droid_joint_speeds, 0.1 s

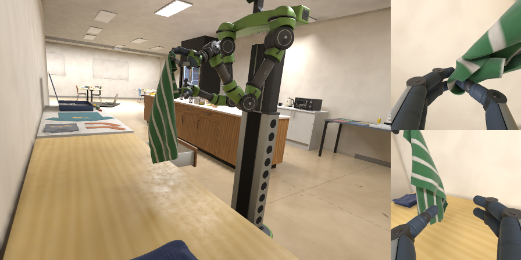R joints 18 -19 127 78 -84 20, 498 -153 1241, 92 37 -14, 38 -92 8, 59, tips 0 -38 145, 12 38 146, -12 37 146. L joints -25 17 129 -33 -94 -21, 644 63 1430, 98 -19 0, 11 56 -82, 0, tips 0 6 141, 12 -9 145, -12 -9 144. Torso joints 835. Base. Camera 1131 1012 1309, -56 -81 -21, -83 55 7

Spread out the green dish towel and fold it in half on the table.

[0.00, 0.00, 0.00, 0.00, 0.00, 0.00, 0.53, 0.000, 0.000, 0.000, 0.000, 0.000, 0.000, 0.000, 0.000, 0.000, 0.00, 0.00, 0.00, 0.00, 0.00, 0.00, 1.00, 0.000, 0.000, 0.000, 0.000, 0.000, 0.000, 0.000, 0.000, 0.000, 0.000, 0.000, 0.000, 0.00]
